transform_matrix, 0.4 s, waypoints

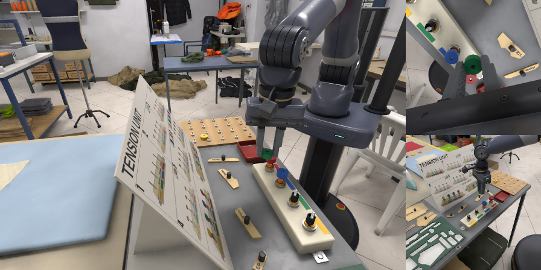R 609 9 130, 0 0 -100, 55 -83 0, 25. Base. Camera 1023 185 419, -64 -58 -50, -66 75 -2
matrix: 0.832 0.554 -0.003 0.609 0.554 -0.832 -0.002 0.009 -0.004 0.000 -1.000 0.130; gripper: 0.025
base: 0.000 0.000 0.000

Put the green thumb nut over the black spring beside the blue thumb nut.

matrix: 0.565 0.825 -0.001 0.625 0.825 -0.565 -0.001 0.095 -0.001 0.000 -1.000 0.135; gripper: 0.018
